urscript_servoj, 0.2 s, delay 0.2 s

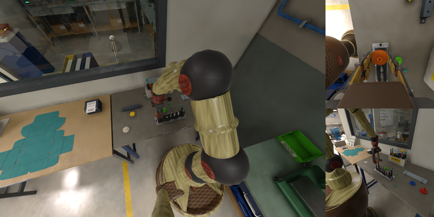R joints -8 -1 36 109 1 36 -81, 466 67 137, 0 1 -100, 100 -3 0, 51. Torso joints 273. Base. Camera 42 171 891, 51 -17 -84, -31 -95 0
servoj([-0.1447, -0.0152, 0.6333, 1.8946, 0.0165, 0.6246, -1.4093])
rq_move(156)
set_torso([0.273])
set_base([0.000, 0.000, 0.0000])

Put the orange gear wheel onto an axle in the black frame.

servoj([-0.0636, 0.0093, 0.6486, 1.8846, -0.0053, 0.5976, -1.4728])
rq_move(174)
set_base([0.000, 0.000, -0.0001])
